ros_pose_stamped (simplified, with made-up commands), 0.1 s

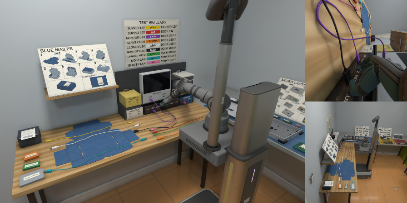R 641 -20 46, 57 1 -82, -1 100 1, 18, tips 14 18 90, 14 61 92, 5 37 62. Base. Camera -619 847 753, 79 -47 -40, -52 -86 -1
pose: {position: {x: 0.6410, y: -0.0205, z: 0.0463}, orientation: {x: -0.004, y: 0.954, z: 0.006, w: 0.298}}
gripper: {position: 0.0178}
thumb: {thumb_x: 0.0141, thumb_y: 0.0183, thumb_z: 0.0905}
index: {index_x: 0.0140, index_y: 0.0606, index_z: 0.0917}
middle: {middle_x: 0.0054, middle_y: 0.0367, middle_z: 0.0621}
base: {forward: 0.0000, left: 0.0000, turn_left: 0.000}

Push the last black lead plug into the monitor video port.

pose: {position: {x: 0.6190, y: -0.0157, z: 0.0883}, orientation: {x: 0.040, y: 0.959, z: 0.020, w: 0.279}}
gripper: {position: 0.0175}
thumb: {thumb_x: 0.0140, thumb_y: 0.0185, thumb_z: 0.0905}
index: {index_x: 0.0147, index_y: 0.0610, index_z: 0.0917}
middle: {middle_x: 0.0055, middle_y: 0.0364, middle_z: 0.0619}
base: {forward: 0.0001, left: 0.0002, turn_left: 0.000}
